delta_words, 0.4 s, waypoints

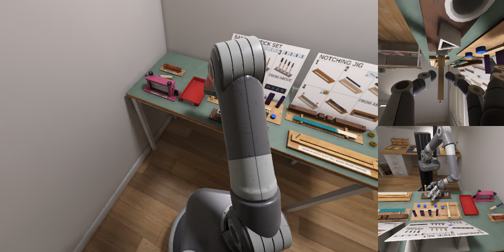R 342 621 490, 83 47 -28, 34 -3 94, 20, tips 0 -23 175, 30 121 161, 0 21 178, -30 121 161. Base. Camera 715, 0 82 58, 100 0 0

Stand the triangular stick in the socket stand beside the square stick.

R left 7 up 7 away 3 tipnear 1 ccw 1 open 1t500500500i500504496m500500500r500504496 B500500500
